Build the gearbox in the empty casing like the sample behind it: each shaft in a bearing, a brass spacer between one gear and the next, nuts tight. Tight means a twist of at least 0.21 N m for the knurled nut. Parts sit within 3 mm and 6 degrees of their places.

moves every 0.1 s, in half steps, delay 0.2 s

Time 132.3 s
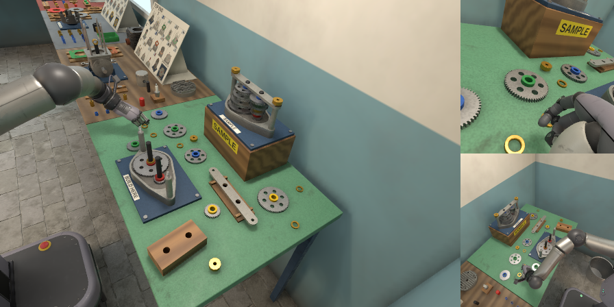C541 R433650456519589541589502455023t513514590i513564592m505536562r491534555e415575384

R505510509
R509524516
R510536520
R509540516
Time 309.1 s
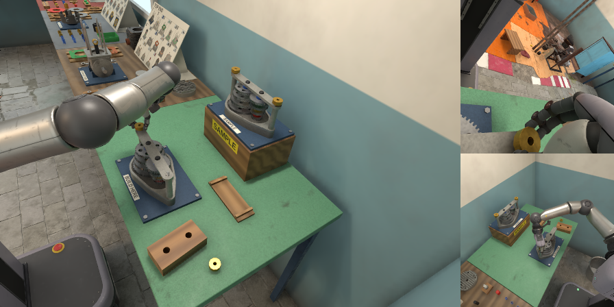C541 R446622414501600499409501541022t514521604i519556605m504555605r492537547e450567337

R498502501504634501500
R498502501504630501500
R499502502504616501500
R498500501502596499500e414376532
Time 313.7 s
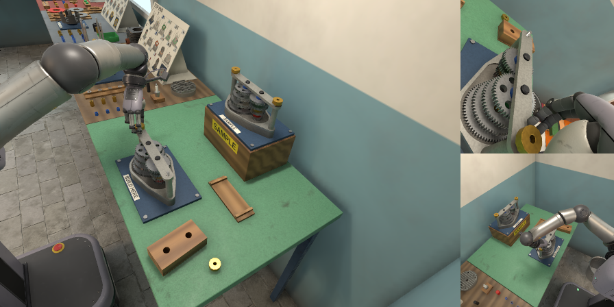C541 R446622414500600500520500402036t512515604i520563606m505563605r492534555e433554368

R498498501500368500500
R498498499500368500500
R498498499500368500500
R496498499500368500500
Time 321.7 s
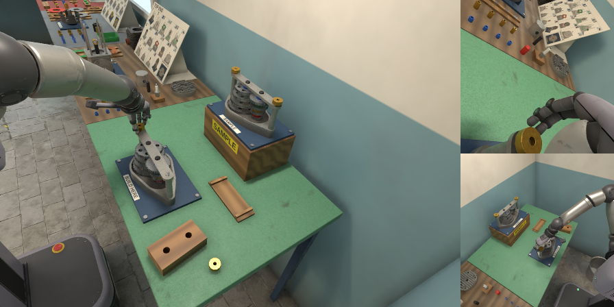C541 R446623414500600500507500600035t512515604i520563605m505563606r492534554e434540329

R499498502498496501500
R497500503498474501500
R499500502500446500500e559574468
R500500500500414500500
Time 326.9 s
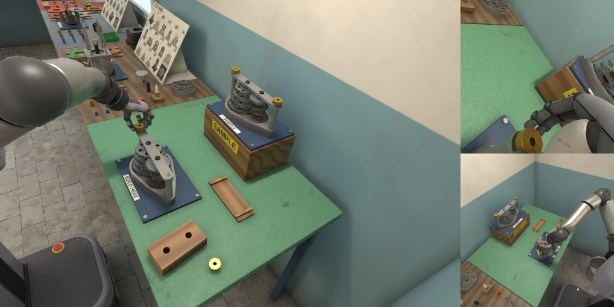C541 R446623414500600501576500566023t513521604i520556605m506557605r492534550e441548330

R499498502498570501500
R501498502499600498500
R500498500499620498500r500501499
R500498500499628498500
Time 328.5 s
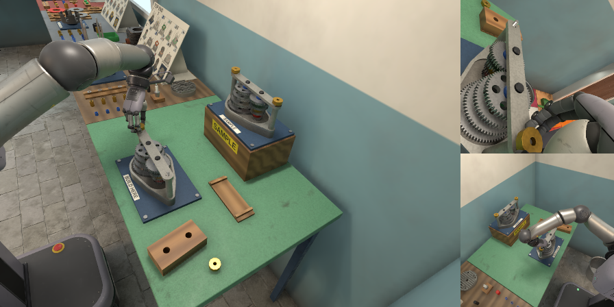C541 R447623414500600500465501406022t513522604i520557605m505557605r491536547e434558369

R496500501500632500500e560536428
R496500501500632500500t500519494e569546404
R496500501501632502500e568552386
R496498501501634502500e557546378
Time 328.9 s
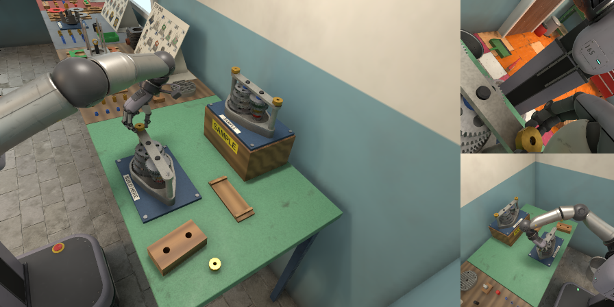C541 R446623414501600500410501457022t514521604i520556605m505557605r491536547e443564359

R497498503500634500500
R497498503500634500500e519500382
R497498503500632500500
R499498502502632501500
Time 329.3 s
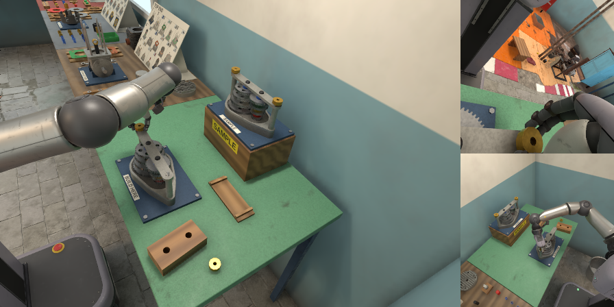C541 R446623413501600499405501533022t513521604i520556605m505557605r491536547e450568339

R499498502502632501500
R497498505502632501500e455410447
R497498505502624501500
R497498505502606501500e414366526
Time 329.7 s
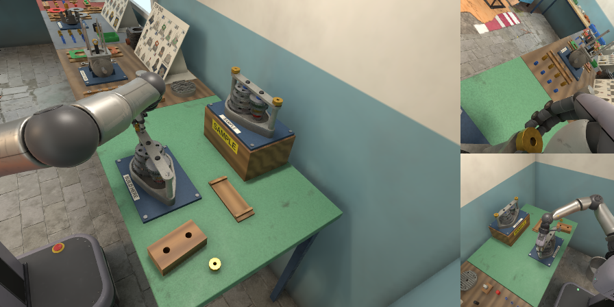C541 R446623414500600499455501589022t512521604i520556605m505557605r491536547e447559324

R501498502502578499500
R502498501500546500500
hold
Rt503515496i500495499m500493498
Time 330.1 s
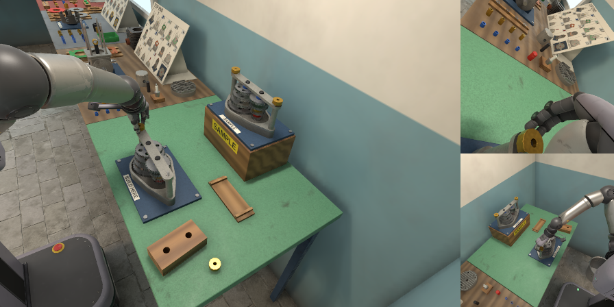C541 R446623414500600500504500600022t511521604i519555605m505557605r491536547e435540329

Rt503516496
Rt503518495i499493498m499492497
Rt502514497i499494499m499493498
Rt500505499i499498499m500497499
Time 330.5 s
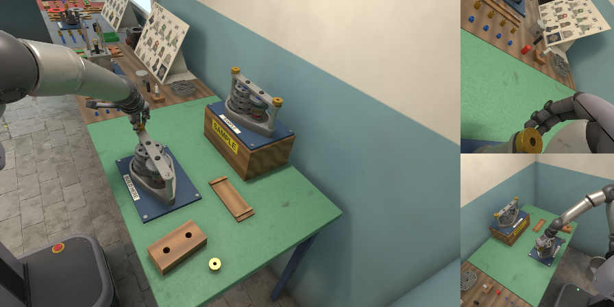C541 R446623414500600500507500600023t512521604i520556605m506557605r491536547e434539329

Rt499499500i500501500m501501500
Rt499498500i500502500m501502500
Rt500497500i500503500m500503500
Rt500496500i500504500m500504500
Rt500496500i500505500m500504500r500499504
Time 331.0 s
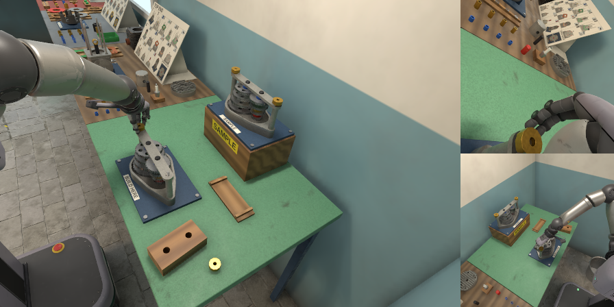C541 R446623414500600500507500600027t512519605i520558605m506559605r491536547e434539329

Rt501498500m500503500
Rr500499504
Rr501499504
Rr501499504
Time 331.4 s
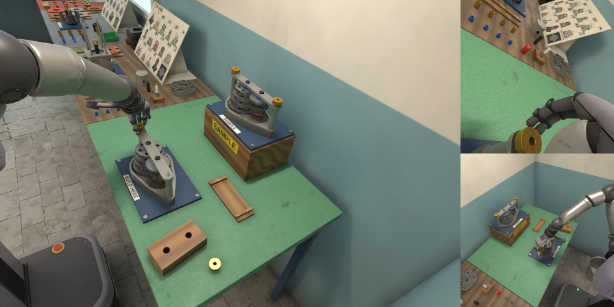C541 R446623414500600500507500600035t512515605i520563605m506563605r491535551e434540329

hold
Rr500500502
hold
R498498501500496500500
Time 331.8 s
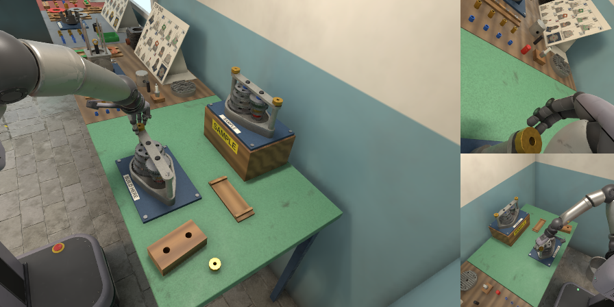C541 R446623414500600500507500600035t513515605i520563605m506563605r492534555e434540329

R496498501500474500500
R496500501500446500500
R500500500500414500500
R504500499500390500500
R504498499500374500500
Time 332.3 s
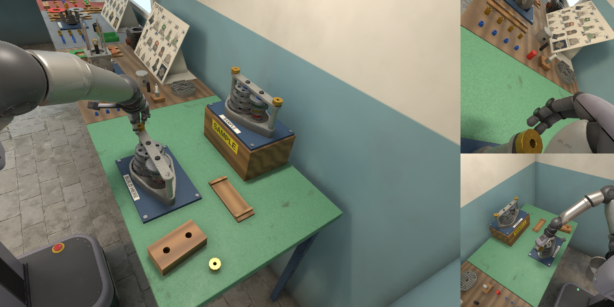C541 R445623414500600499481501598035t513515605i520563605m506563605r492534555e442550325

R500498500502368501500
R498498501502366501500
R496498501501366502500
R496498501500364500500
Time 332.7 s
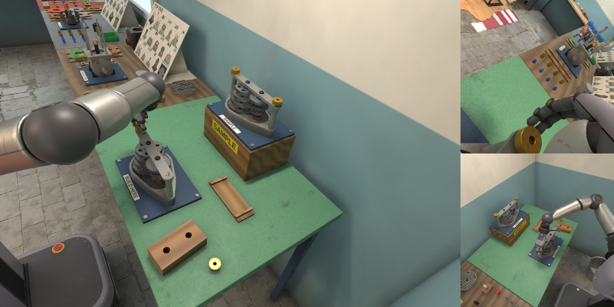C541 R446623414501600499426501567035t513515605i520563605m506563605r492534555e450566332

R496500501500364500500
R496500501500366500500
R498498501498366501500
R498498501498366499500
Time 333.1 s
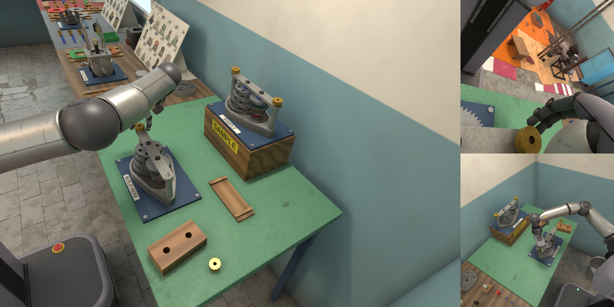C541 R446623414500600501400500495035t513515605i520563605m506563605r492534555e449571350

R498498501499366496500e462484574
R496498501499366496500e452454562
R496496501499366496500e442426551
R498496501498366499500e436414538
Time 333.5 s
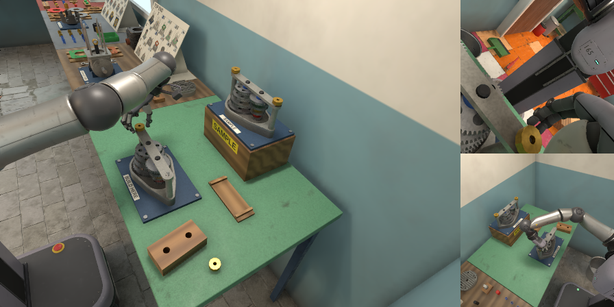C541 R446623414499600501432500426035t513515605i520563605m506563605r492534555e443570363

R499498498498366499500e447420518
R501498498498366501500
R499498498500366500500
R498498501500368500500
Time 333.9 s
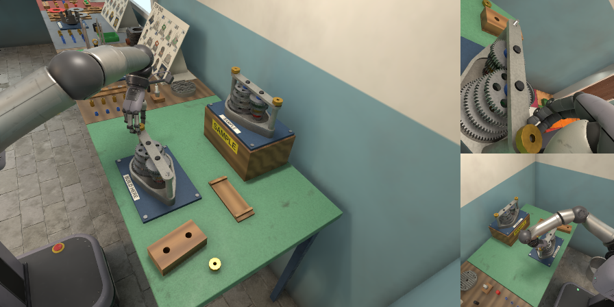C541 R446623414500600500504500400035t513515605i520563605m506563605r492534555e434557368

R498498501500368500500
R498498501500368500500
R498498501500370500500
R496498499500384500500
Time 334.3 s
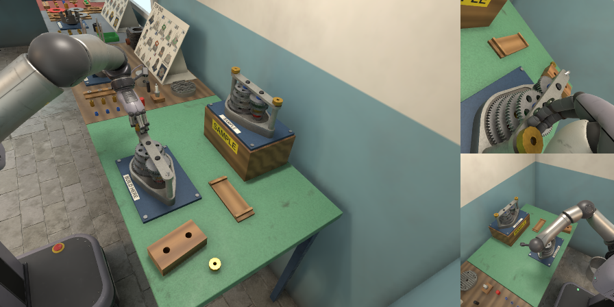C541 R446623414500600500573500432035t513515605i520563605m506563605r492534555e435550360

R496498499500404500500
R496498501500440500500
R498498501500470500500
hold
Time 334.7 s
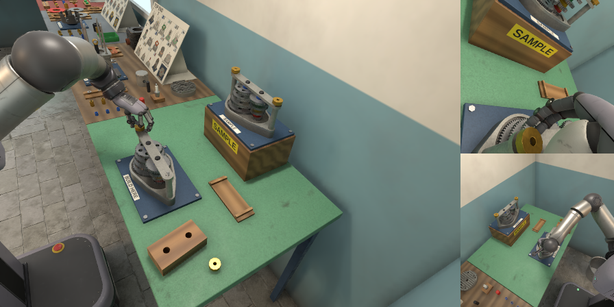C541 R446623414500600500600500490035t513515605i520563605m506563605r492534555e438547348

hold
hold
Rt500505500i500496500m499495500
Ri500495500
Rt500505500m500495500
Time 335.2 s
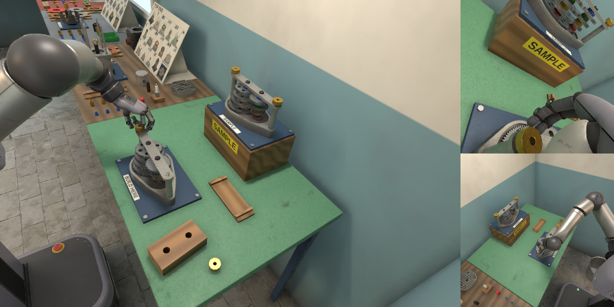C541 R446623414500600500600500498035t513515605i520563605m506563605r492534555e438547347

Rt500505500i500495500m500494500
Rt500499500i500495500
Rt500499500i500497500m500500499
Rt501512497i499495499m500494498r500500499
Rt502525492i498491497m500490495r500500497
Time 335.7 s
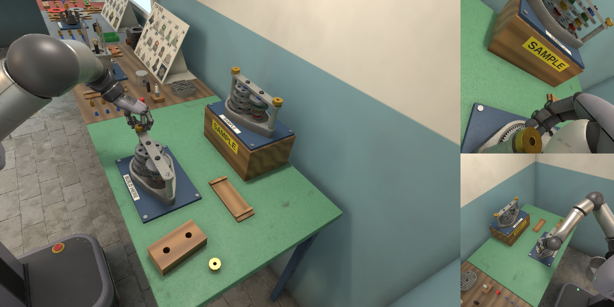C541 R446623414500600500600500498026t513518605i521557606m505558606r492534555e438547347

Rt503533487i498486495m499485494
Rt502523492i498490496m499489495
Rt501520493i498491497m499489496r500500498
Rm500489496r500500498
Rr500500498
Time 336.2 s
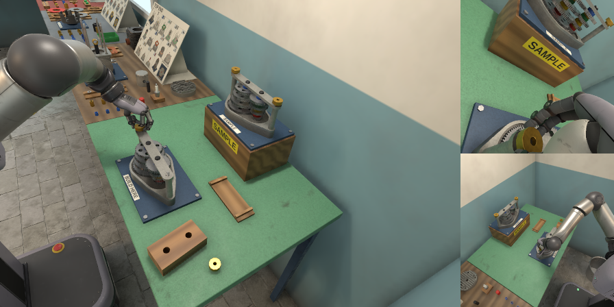C541 R446623414500600500600500498022t513522604i520556605m504557605r492534552e438547347

hold
R498498501500504500500r500500498
R498498501500526500500
R498498501500554500500
R499498498500586500500r500501498
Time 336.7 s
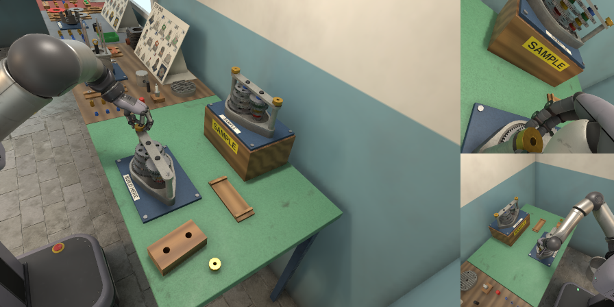C541 R446623414500600500600500495022t513522604i520556605m505557605r492534549e438547348

R498498499499610498500
R498498499499624498500
R498498499499630498500t501524492i499489497m500488495r500501499
R498498499500630500500t501526490i499488496m500487494
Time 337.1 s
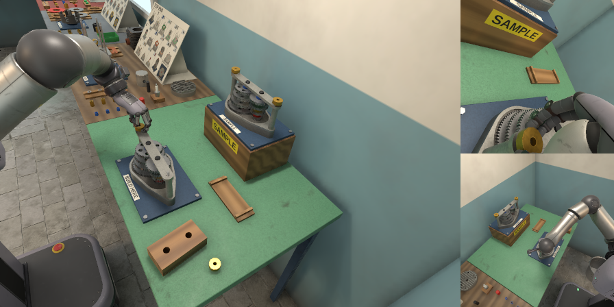C541 R446623414500600500581500441022t513522604i520556605m505557605r492535547e435549359

R498498499500630500500t502529489i498486496m500485494
R496498499500630500500
R496498499500632500500i498487496
R496498499500632500500
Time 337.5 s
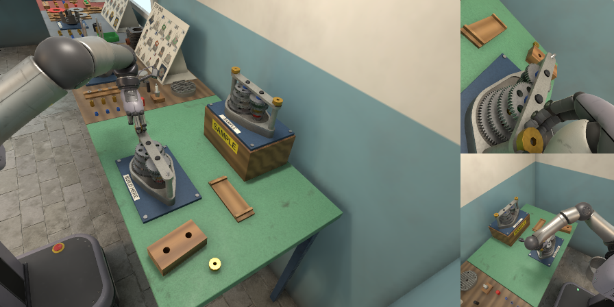C541 R447623414500600500517500402022t512522604i520556605m506557605r492536547e434556367

R496498499500632500500
R496500501500630500500
R496500501500630500500t503525490i498488496m499486494r500501500
R494500502500630500500t503523492i498490497m499487495e546520432
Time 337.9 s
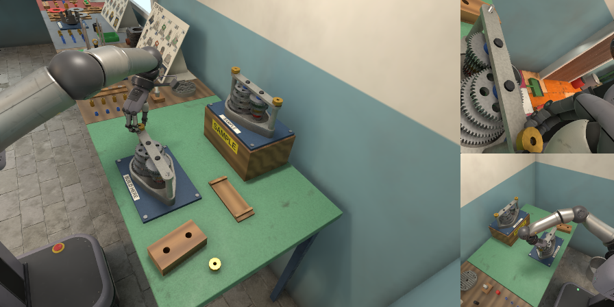C541 R447623414500600500444500417022t512522604i521556605m506557605r492536547e438561367

R494500502500628500500t503524491i498489496e558534409
R496498501501616502500t503527489i497487496m499485494e558542401
R497498503501598502500t503529488e546542411
R497498503500576500500e532536426
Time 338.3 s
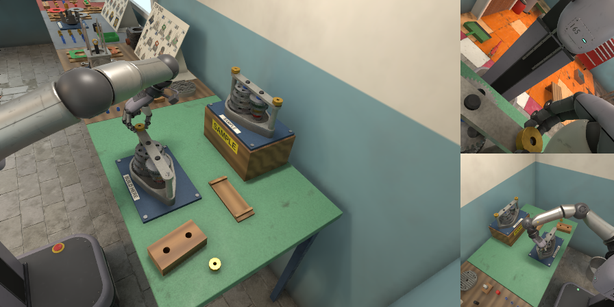C541 R446623413500600500403500477022t513522604i521556605m506557605r492537547e446566354

R497498503500560500500t502526490i498488496m499486494
R497498503500552500500t503527489i498487495
R497498503500548500500t503529488i498486495m499485493
R497498505500548500500m499485494
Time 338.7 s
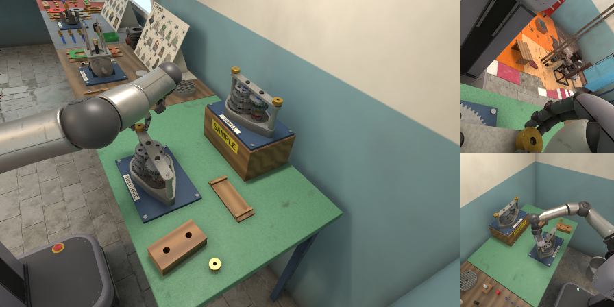C541 R446623413500600500402500521022t512522604i520556605m505557605r492537547e450570343

R497498505500544500500i498487496
R497498505502532499500
hold
hold
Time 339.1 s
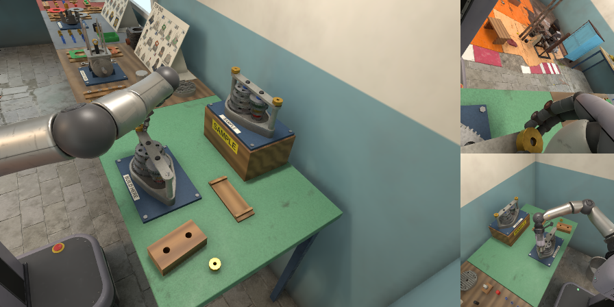C541 R446623413499600500409499542021t510522604i520555605m505557605r492537547e451568337

R498498507499502498500
hold
Rt507529488
hold
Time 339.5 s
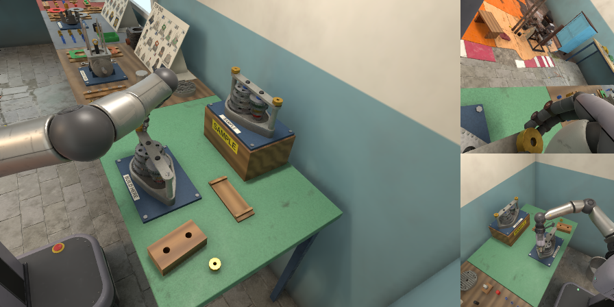C541 R446623413499600500410500544021t510522604i520555605m505557605r492537547e451568336

R499498504500508500500
R499498504500522500500
R499498504499536498500
R499498504501544498500
